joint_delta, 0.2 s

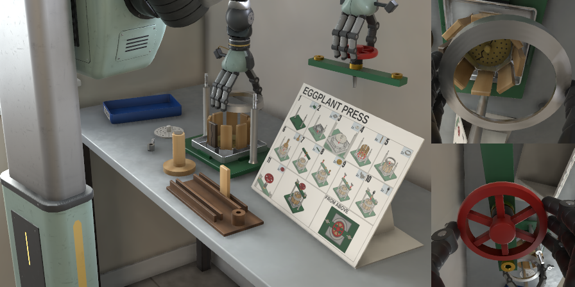R joints 129 38 -134 89 -73 30 -46, 582 -322 363, 0 0 -100, -100 0 0, 93, tips 0 -57 145, 23 48 146, 0 54 147, -23 50 147. L joints 97 9 -116 87 -66 9 -18, 528 21 164, -1 0 -100, 99 -11 -1, 126, tips 0 78 144, 23 -69 147, 0 -73 145, -23 -70 147. Torso joints 841. Base. Camera -765 -1181 780, 65 65 -39, 71 -71 0

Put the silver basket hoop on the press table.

R503499501500497502500485t500537497i500480498m500478500r500480499 L497487488403497539451492t500476508i500512503m500514504r500513503
